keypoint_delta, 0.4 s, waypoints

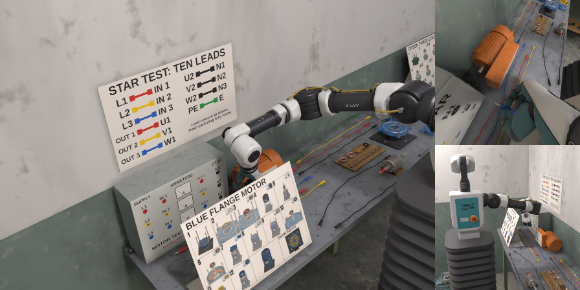R 1 851 1079, -49 87 -2, 71 42 56, 0, tips 18 35 106, 20 54 108, 7 45 62, -10 43 55, -22 42 50. Base. Camera 1004, -5 52 85, 100 9 0

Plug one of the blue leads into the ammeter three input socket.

R500500501500500498500500499t500508495i501491493m500500500r500500500l500500500 B586491500
